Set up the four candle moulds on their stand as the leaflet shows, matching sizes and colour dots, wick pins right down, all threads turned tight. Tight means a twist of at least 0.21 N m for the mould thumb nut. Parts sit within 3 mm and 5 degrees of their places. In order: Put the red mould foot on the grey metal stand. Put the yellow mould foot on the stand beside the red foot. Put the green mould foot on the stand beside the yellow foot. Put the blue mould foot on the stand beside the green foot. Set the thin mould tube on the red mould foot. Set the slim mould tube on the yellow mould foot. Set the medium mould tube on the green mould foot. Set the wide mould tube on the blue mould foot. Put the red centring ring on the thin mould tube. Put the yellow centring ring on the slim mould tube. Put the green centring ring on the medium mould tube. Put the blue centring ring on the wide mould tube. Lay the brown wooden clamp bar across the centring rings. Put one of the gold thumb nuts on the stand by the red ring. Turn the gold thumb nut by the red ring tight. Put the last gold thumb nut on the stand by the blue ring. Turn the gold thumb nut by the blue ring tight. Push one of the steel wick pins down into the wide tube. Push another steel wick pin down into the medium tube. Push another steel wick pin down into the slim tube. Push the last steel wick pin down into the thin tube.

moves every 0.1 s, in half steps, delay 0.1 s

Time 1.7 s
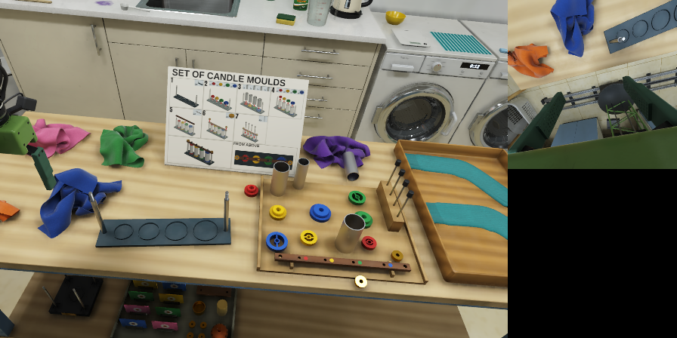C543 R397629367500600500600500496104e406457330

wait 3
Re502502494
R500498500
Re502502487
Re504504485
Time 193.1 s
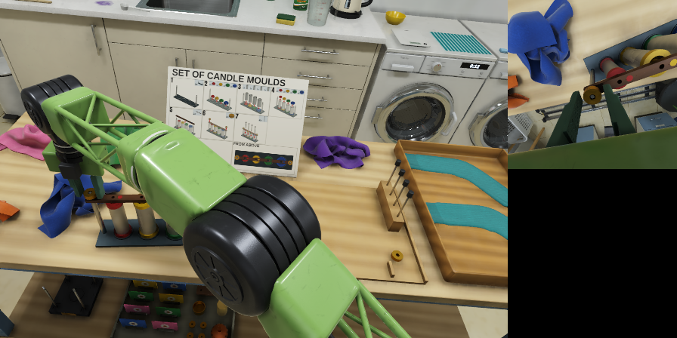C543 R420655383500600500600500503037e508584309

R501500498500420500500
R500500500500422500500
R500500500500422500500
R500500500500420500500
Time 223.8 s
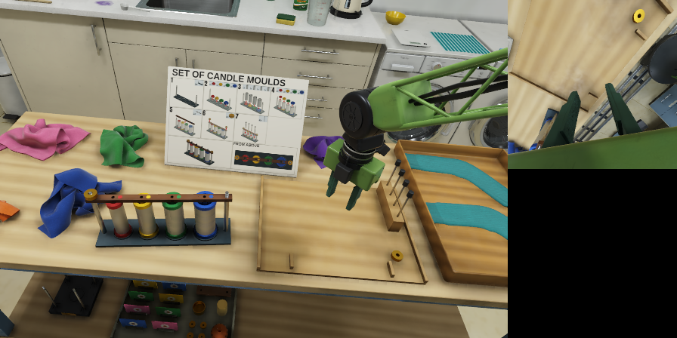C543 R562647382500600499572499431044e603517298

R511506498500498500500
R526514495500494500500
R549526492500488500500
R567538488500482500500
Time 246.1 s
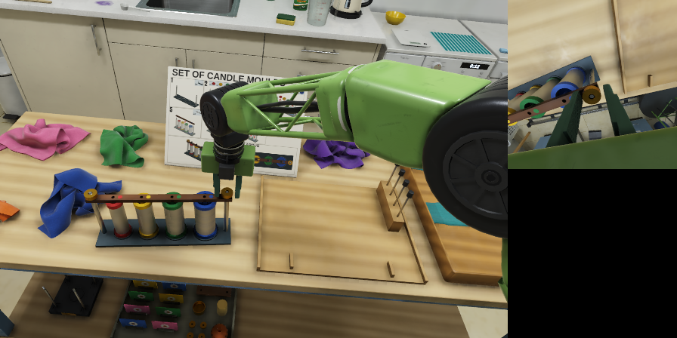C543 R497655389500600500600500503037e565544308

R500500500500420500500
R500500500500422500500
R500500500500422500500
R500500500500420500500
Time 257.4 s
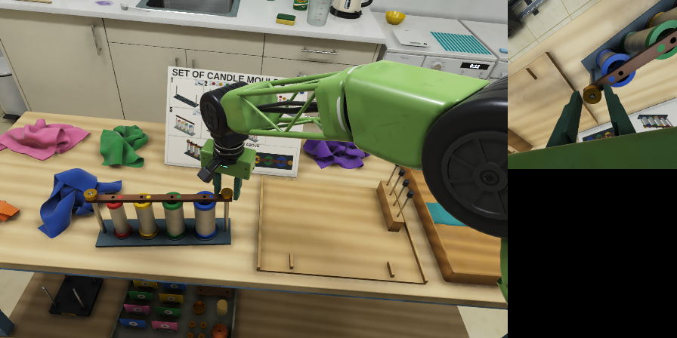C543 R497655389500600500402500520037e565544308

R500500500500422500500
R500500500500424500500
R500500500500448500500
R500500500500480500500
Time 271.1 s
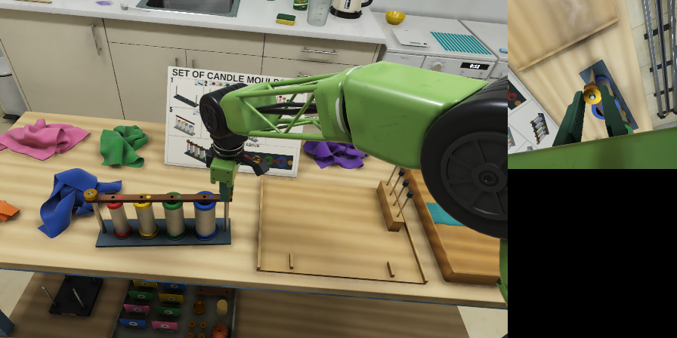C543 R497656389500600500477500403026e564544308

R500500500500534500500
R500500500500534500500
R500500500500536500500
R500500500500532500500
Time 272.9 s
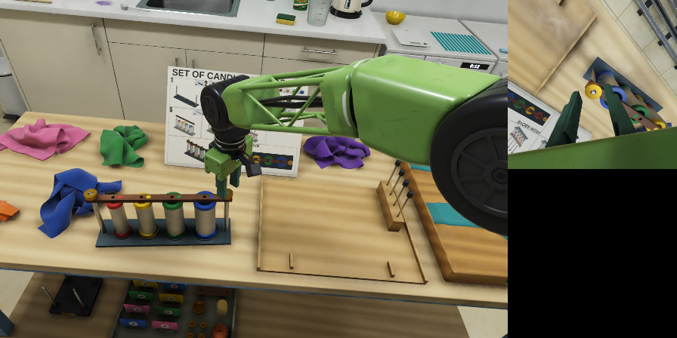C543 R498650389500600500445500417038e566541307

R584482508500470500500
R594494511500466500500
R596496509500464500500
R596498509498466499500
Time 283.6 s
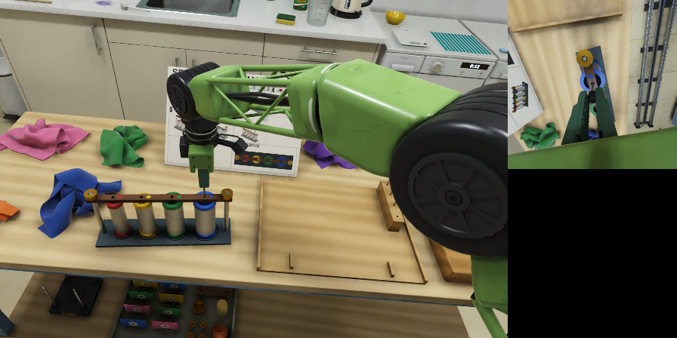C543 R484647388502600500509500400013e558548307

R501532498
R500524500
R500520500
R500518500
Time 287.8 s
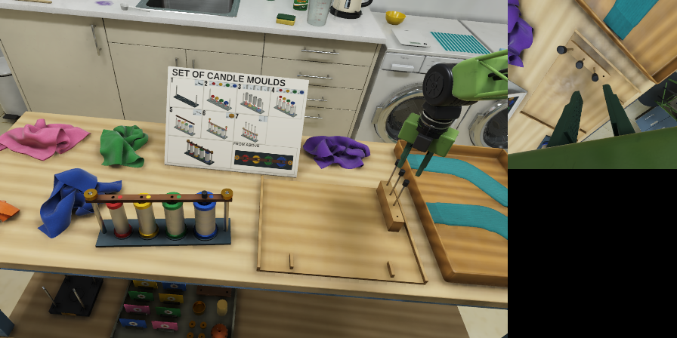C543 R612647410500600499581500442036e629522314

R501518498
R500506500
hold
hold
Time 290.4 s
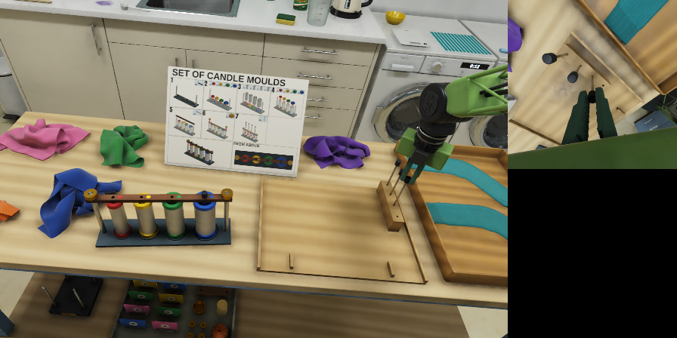C543 R614655410500600500582500443012e629525318

R496434499
R487428498500502500500
R462434494500508500500
R434442488500512500500
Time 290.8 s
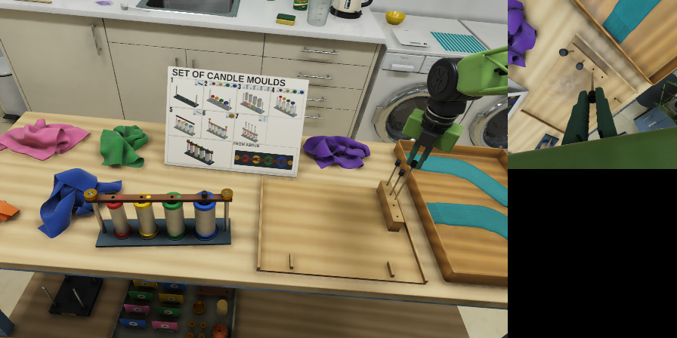C543 R612640410500600500581500441012e630520312

R412458487500514500500
R404474485500516500500
R400484483500516500500
R400482483500516500500
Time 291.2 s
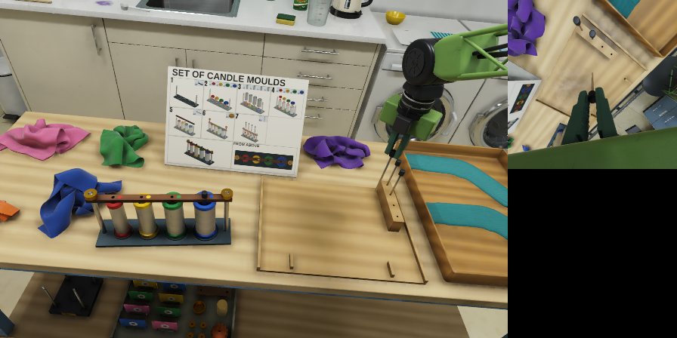C543 R592632407501600500574499432012e621518307

R400482483499516502500
R400484483499516502500
R400484483500518500500
R400484483500518500500
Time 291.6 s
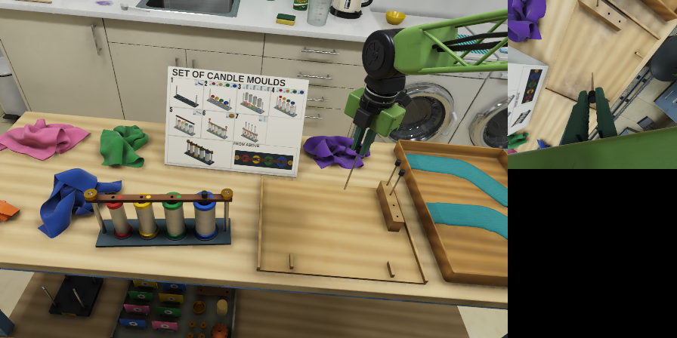C543 R570628403501600499564499424012e610519305

R400482483500516500500
R400482483500516500500
R400482483502516501500
R400484483500516500500
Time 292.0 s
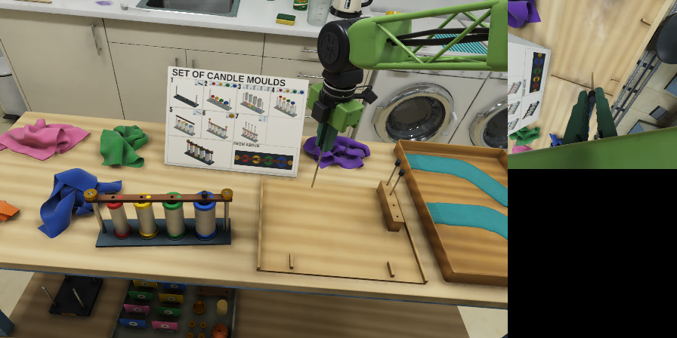C543 R547624399501600500554499416012e599522304

R400484483500516500500
R399484484500516500500
R400480483502518501500
R400484483502518501500
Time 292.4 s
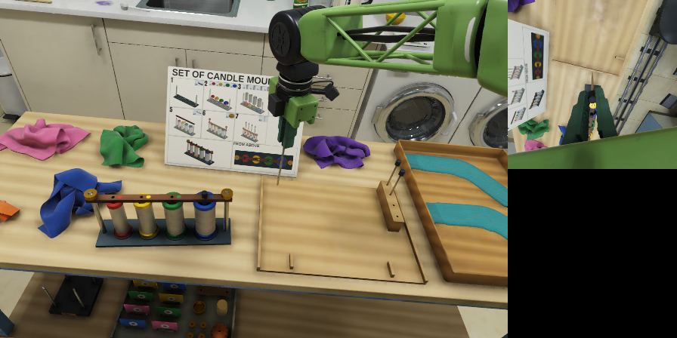C543 R525620396501600500542499409012e587526303

R402484484500516500500
R402482484500516500500
R400484483500516500500
R400484483500516500500
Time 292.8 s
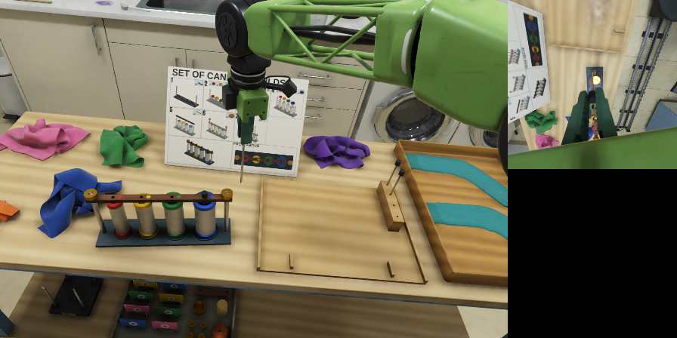C543 R502616392502600500530499405012e574533303

R399484484500516500500
R399486484500516500500
R400488483502518501500
R405500484502516501500
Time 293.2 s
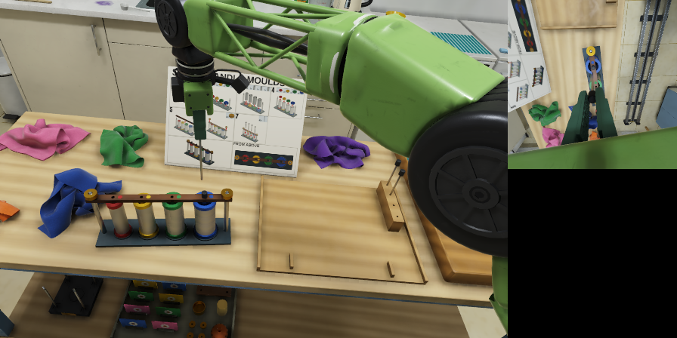C543 R480612388502600500517499402012e560544304

R425528486500512500500
R450554493500508500500
R477550498499504502500
R494534501
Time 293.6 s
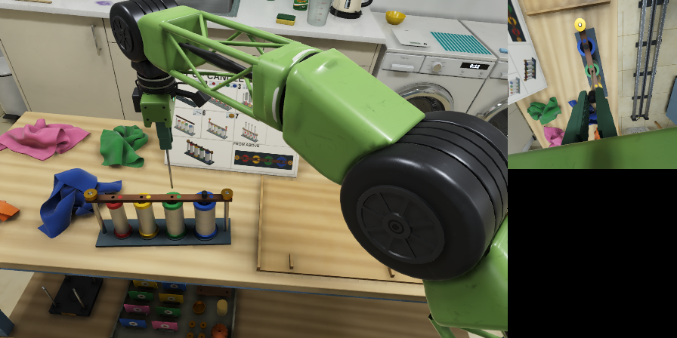C543 R465619386502600500509500400012e548556305

R502516501
hold
hold
hold
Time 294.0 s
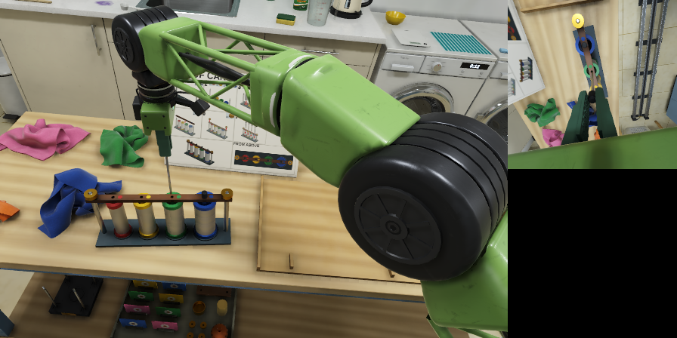C543 R465622386501600500509499400012e547556306

hold
R500504503
R500508503
R500510503
R502510501
R500510500
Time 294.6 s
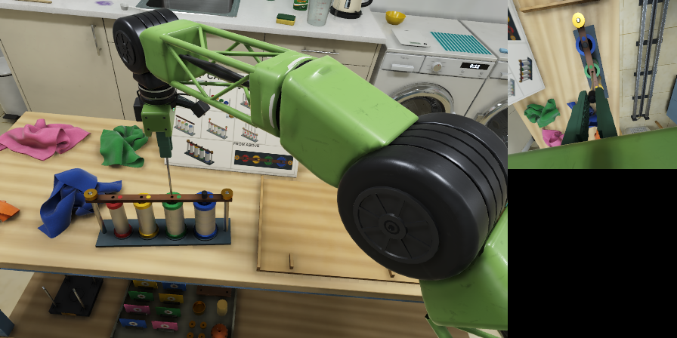C543 R465624386501600500509499400012e547557306

R500510500
R500510500
R500510500
R500510500
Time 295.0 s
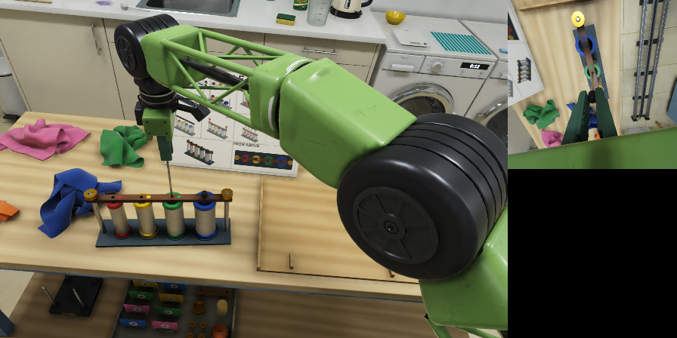C543 R465626386501600499509499400012e547557306

R500510500
R500510500
R500508500
hold
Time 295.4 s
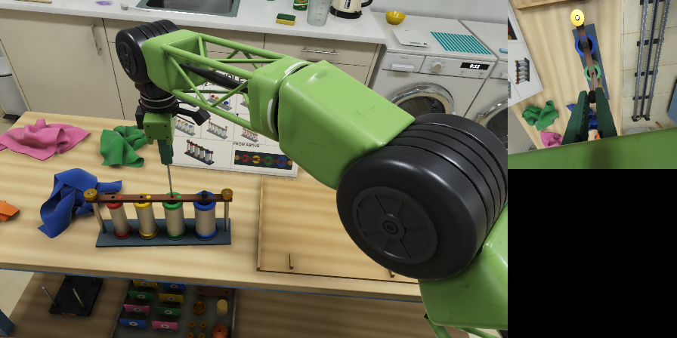C543 R465628386501600500509499400012e547557306

R500502500
hold
hold
R500508500
R500518500
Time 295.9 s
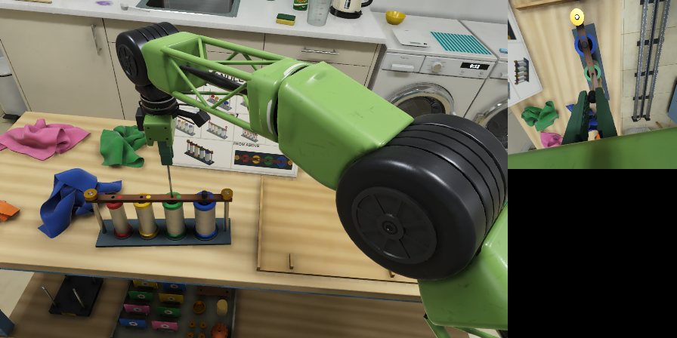C543 R465629386501600500509499400012e547557306

R500532500
R500544500
R500554500
R498558499
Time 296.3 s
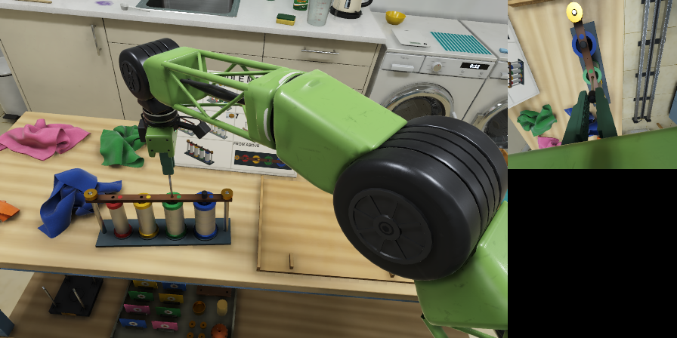C543 R465638386501600499509499400012e547558307

R498558499
R500554500
R500544500
R500530500
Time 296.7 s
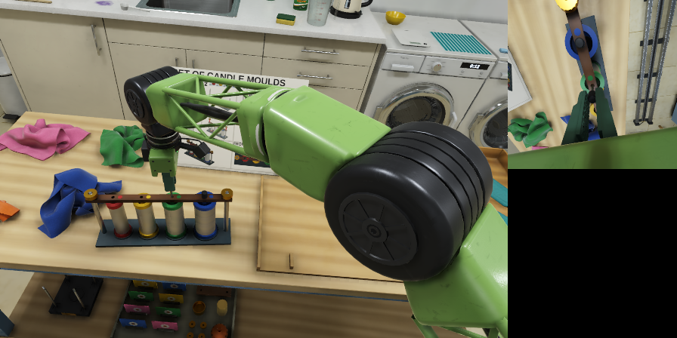C543 R465650386502600499509499400012e545561308

R500524500
R500520500
R500518500
R500514500
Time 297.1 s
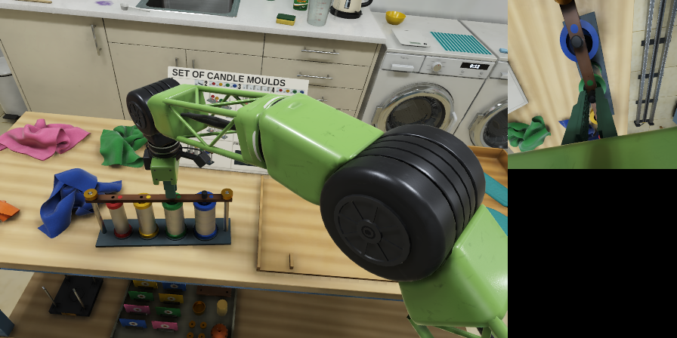C543 R465655386501600500509499400012e544562309

R500508500
hold
hold
R500500500500500500512
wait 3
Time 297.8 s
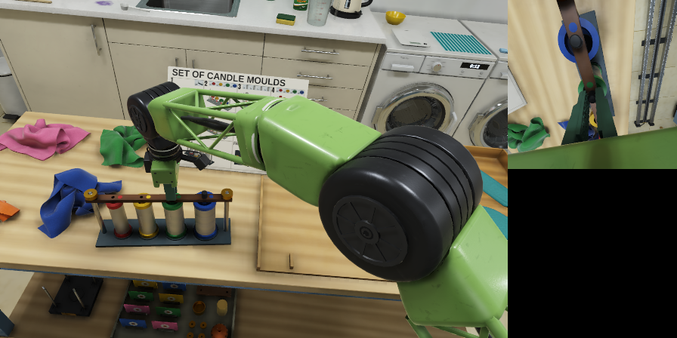C543 R465657386501600500509499400012e544563309

hold
hold
hold
hold
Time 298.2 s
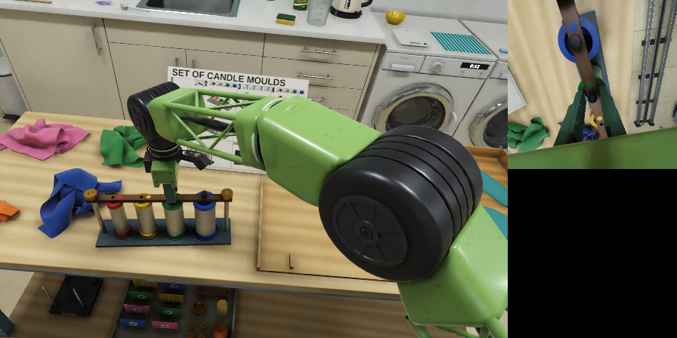C543 R465657386501600500509499400025e544563309

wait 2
R500488500
R503472500500500500511
R518452503500498500500
R538442509500494500500
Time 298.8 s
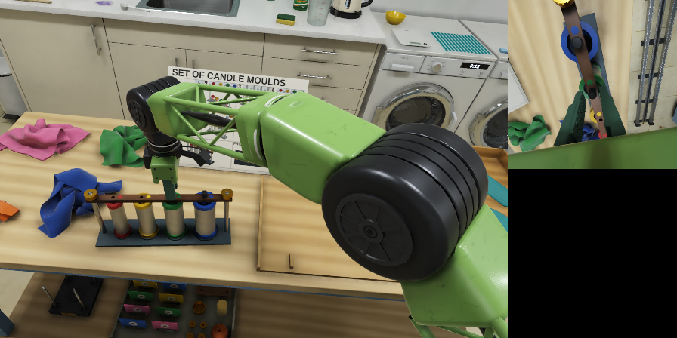C543 R466653386502600500509499400028e545562309

R570456517500488500500
R592482521500484500500
R601494526500484500500
R602496524500484500500
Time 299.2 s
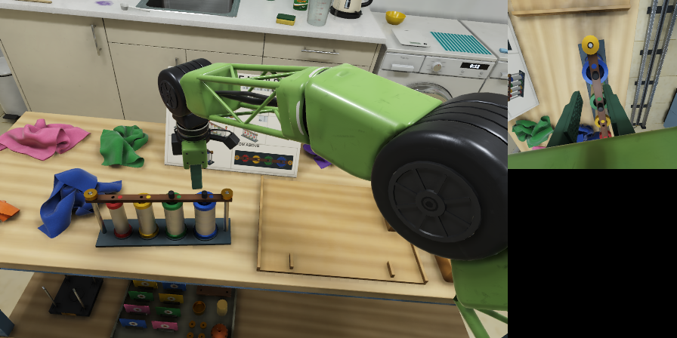C543 R482645390501600500519500402036e555551308

R602496524500482500500
R602496524500482500500
R603496522500484500500
R602496524498484499500
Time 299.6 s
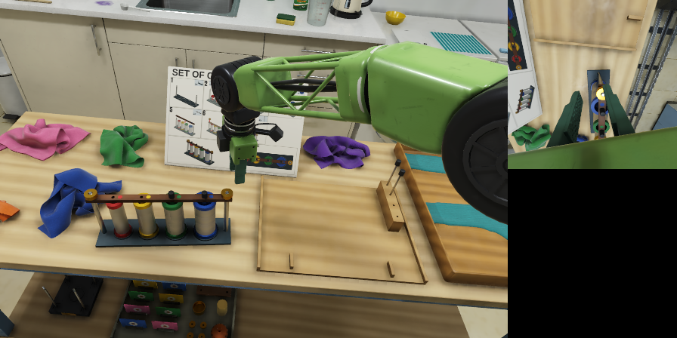C543 R505644396501600500532500405036e569541309

R601498526498482499500
R602498524500482500500
R603496522500484500500
R602496524500484500500
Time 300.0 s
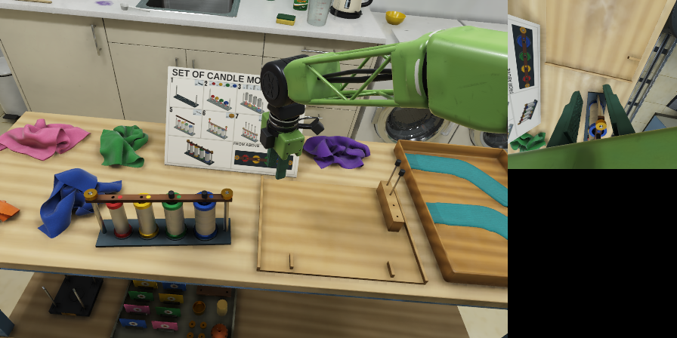C543 R528644401500600500544500410036e582535311

R602498524500482500500
R602496524500482500500
R602496524500484500500
R601498526498484499500
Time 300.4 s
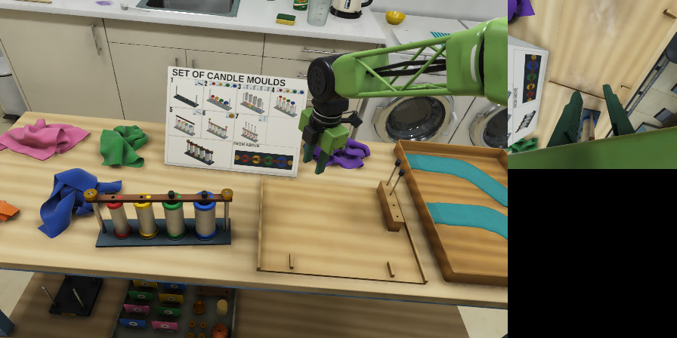C543 R551643406500600500556500417036e595530312

R602498524500484497500
R602496524501482498500
R602496524500482500500
R602498524500484500500
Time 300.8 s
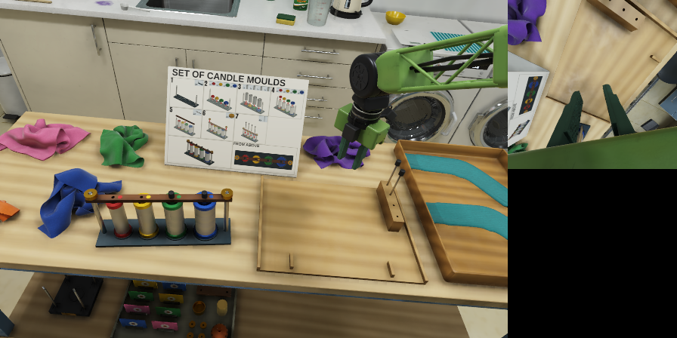C543 R574642411500600500567500425036e608527314

R602498524500484500500
R602496524500482500500
R602498524500482500500
R599502522500484500500
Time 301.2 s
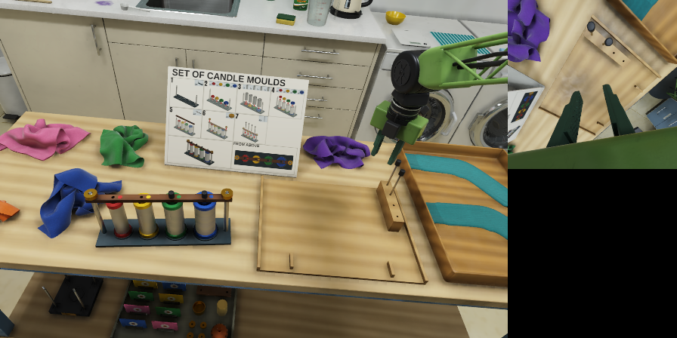C543 R597642417500600500576500435036e620526317

R583520520500486500500
R564542515500490500500
R534542508
R510530503
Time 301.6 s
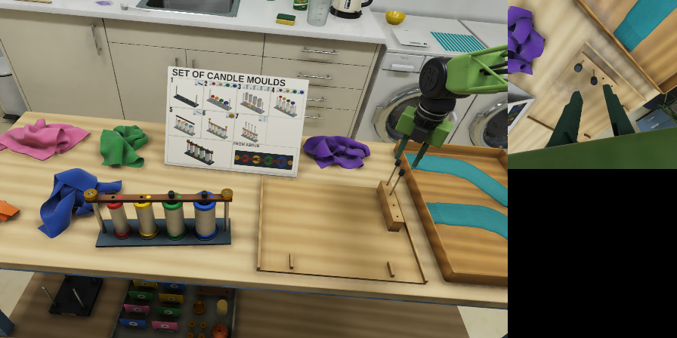C543 R614648420499600500582501442036e630527321

R499516502
R500506500
hold
hold
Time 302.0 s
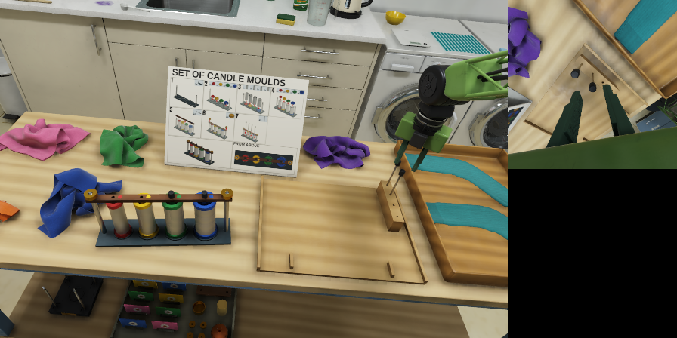C543 R614651421499600500582501442036e630529322

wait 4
R498500499
hold
hold
hold
R500506500
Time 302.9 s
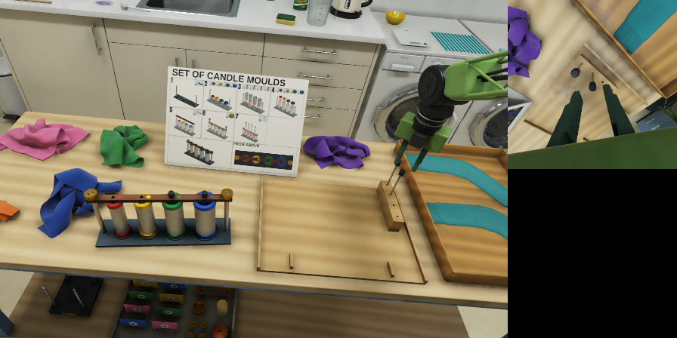C543 R614651420499600500582500442036e630529322

R502516501
R502528501
R500536500
R499530502
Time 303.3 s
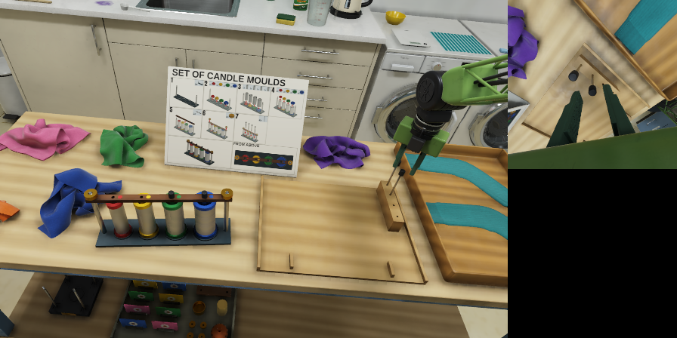C543 R614655420499600500582500442036e630530324

R499518502
R500508500
hold
hold
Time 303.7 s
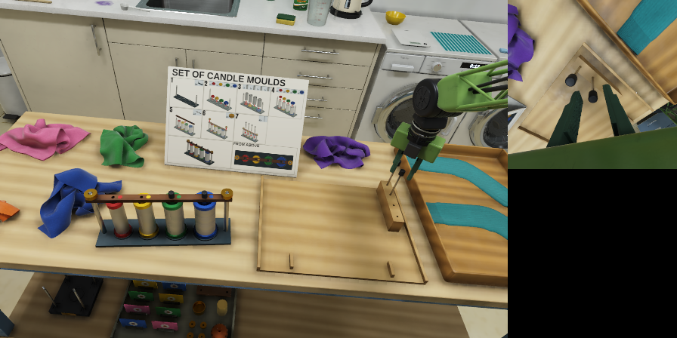C543 R614659421499600500582500442036e630532326

hold
R500500500500498500464
hold
hold
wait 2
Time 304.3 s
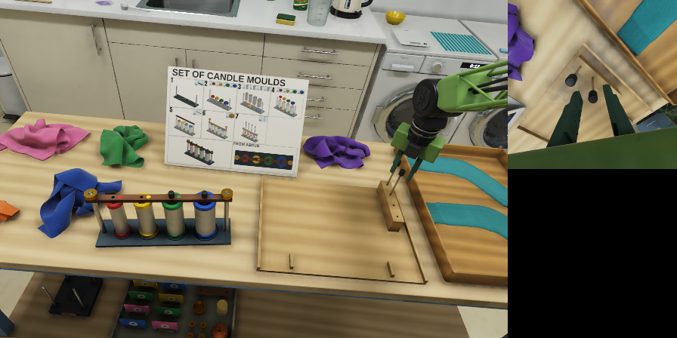C543 R614659421499600500582500443036e630532326

hold
hold
hold
hold
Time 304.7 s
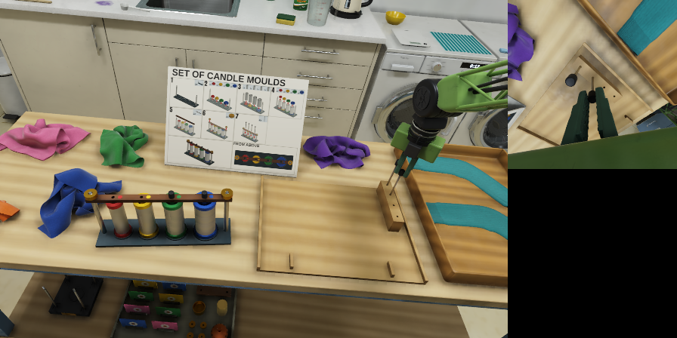C543 R614659421499600500582500443013e630532326

hold
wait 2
R500486500
R500472500
R500454500
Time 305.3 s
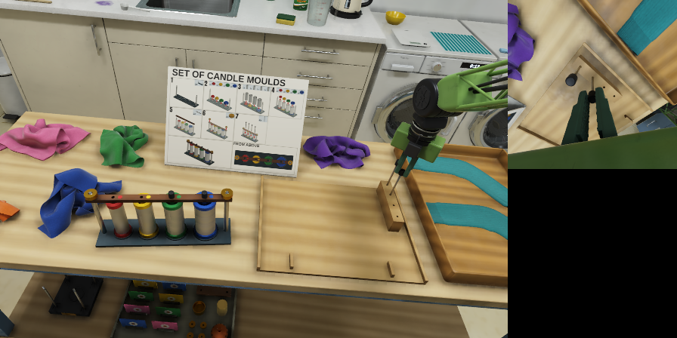C543 R614658421499600500582500443012e630531325

R500444500
R494436498498502499500
R481434496498504499500
R451442488500508500500
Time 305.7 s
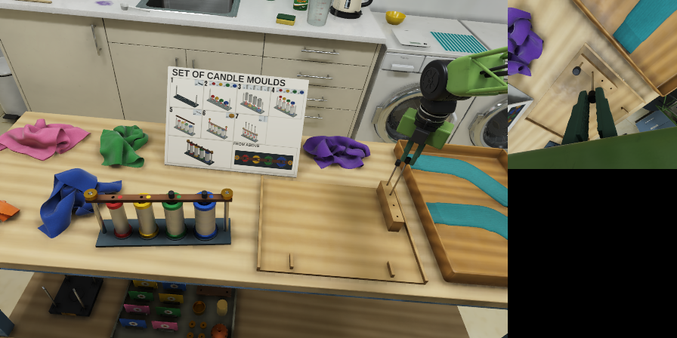C543 R614646420500600500582500442012e630527321

R422454481500514500500
R406466479501516498500
R404470478500518500500
R402472477500518500500
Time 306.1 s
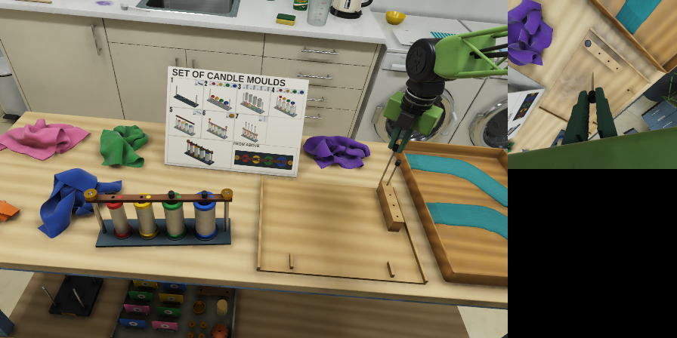C543 R598635417500600500576500435012e622524315

R402474477500518500500
R402474477499516502500
R404474478499516502500
R402476477500518500500
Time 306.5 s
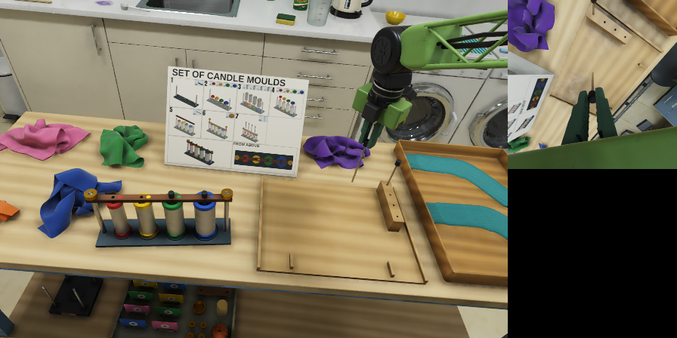C543 R576629412500600500567500425012e612523311

R402474477500518500500
R402472477500516500500
R401474478500516500500
R402472477502518501500
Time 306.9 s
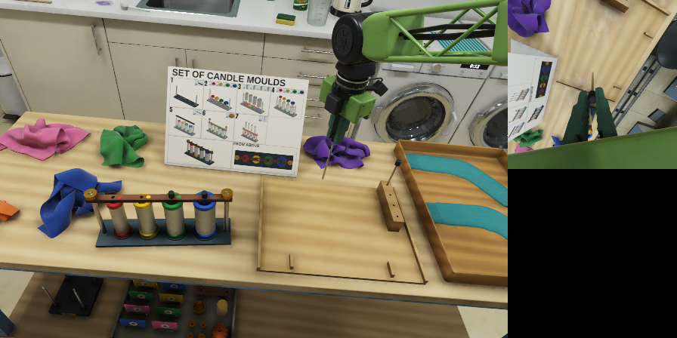C543 R555623407501600500556499417012e601524308

R404474478500518503500
R404474478499518502500
R404476478500516500500
R408476479500516500500
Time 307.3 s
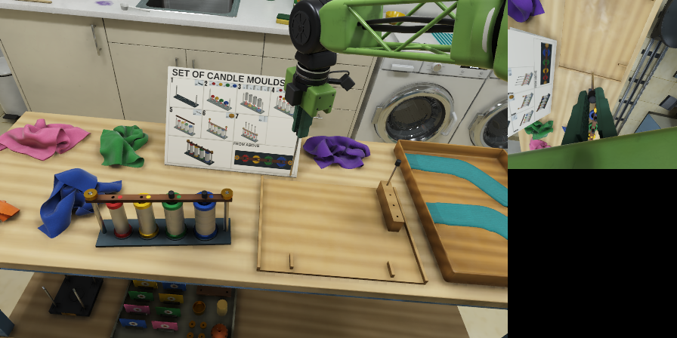C543 R533617402500600500544500410012e590527306

R420476480500514500500
R442486487500510500500
R464492491499506502500
R485496496
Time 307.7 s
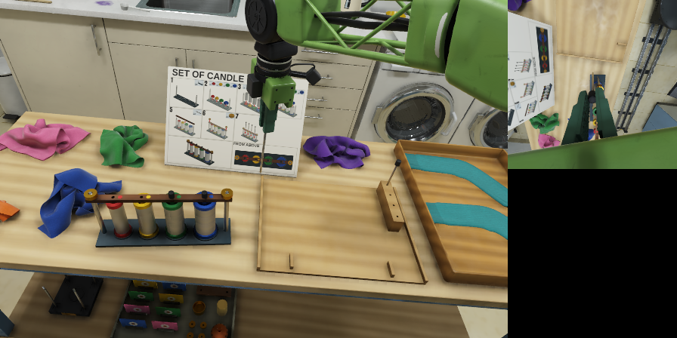C543 R515612398501600500534500406012e580531305

hold
hold
hold
B502504501
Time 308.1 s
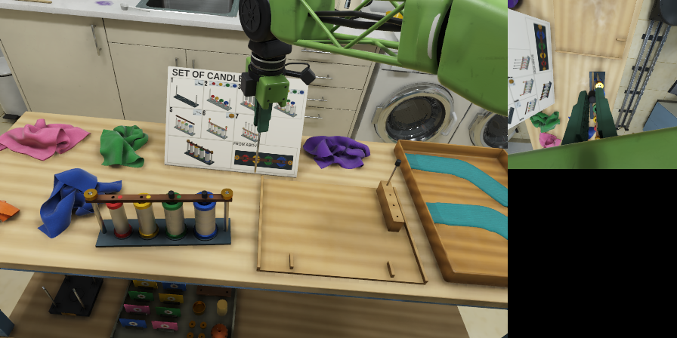C543 R513612397500600499533499406012e580531305

B508515503
B516528505
R496502499501500498500 B520535506
B519533506
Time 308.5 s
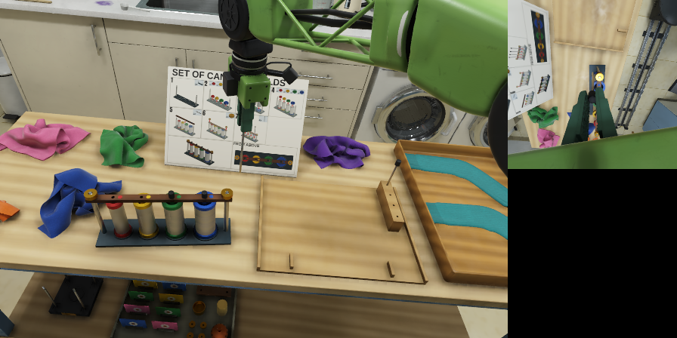C543 R502612396500600499534500406012e572531304

B513523504
R503500502 B505510501
hold
hold
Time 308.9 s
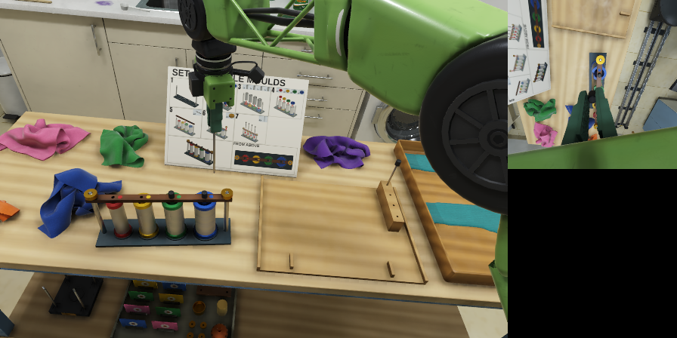C543 R490612395501600500535500406012e558531303

hold
hold
hold
R487500498500502500500
R470502493500506500500
